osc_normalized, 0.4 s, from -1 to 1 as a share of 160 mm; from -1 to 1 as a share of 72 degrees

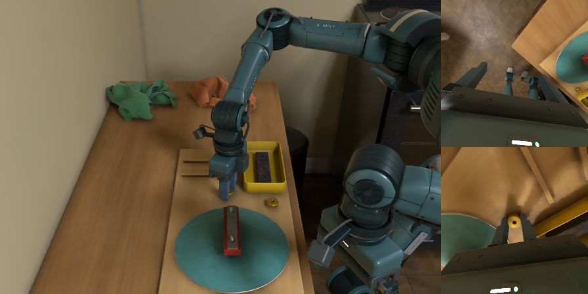R 476 -280 25, 1 0 -100, -78 -62 0, 26. L 514 174 193, 0 0 -100, 0 -100 0, 110. Base. Camera 874 495 752, -36 -74 -57, -90 44 -1

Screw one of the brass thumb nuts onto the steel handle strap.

[0.011, 0.016, 0.129, 0.000, 0.000, 0.049, 0.64, 0.000, 0.000, 0.000, 0.000, 0.000, 0.000, -1.00, 0.000, 0.000, 0.000]
